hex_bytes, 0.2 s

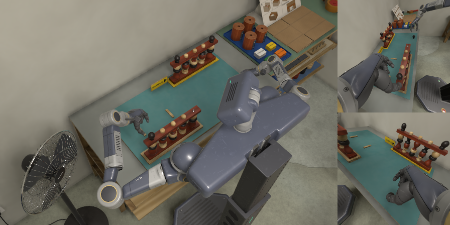R 441 1513 1242, -22 91 -35, -86 -1 51, 31, tips 14 15 124, 15 78 126, 6 44 74, -10 40 66, -21 39 59. L -100 1295 827, 39 91 -11, -28 1 -96, 35, tips 15 -13 124, 15 -82 125, 6 -43 74, -10 -40 66, -21 -39 60. Base. Camera 1650, 1 82 57, 100 -1 0

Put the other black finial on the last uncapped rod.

6E47C492580B7FF817AE6800800800800800800800800800800800800800800800800800800800800800A2F800800800800800800800800800800800800800800800800800800
